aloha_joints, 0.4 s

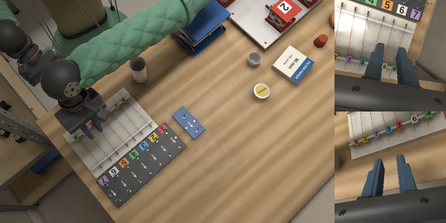R joints -15 6 -4 137 16 -76 5, 551 -182 895, 66 27 -70, 16 -96 -22, 20. L joints 57 12 -73 99 -140 95 90, 728 -168 949, 33 -6 -94, 23 -96 14, 20. Torso joints 795. Camera 994 -89 1734, -26 14 -96, 51 86 -1
[0.989, 0.211, -1.274, 1.731, -2.441, 1.656, 1.578, 0.18, -0.267, 0.103, -0.065, 2.393, 0.274, -1.331, 0.093, 0.19, 0.795]

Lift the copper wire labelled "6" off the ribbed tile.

[0.952, 0.207, -1.367, 1.703, -2.606, 1.572, 1.600, 0.18, -0.223, 0.169, -0.084, 2.422, 0.225, -1.527, 0.082, 0.19, 0.796]
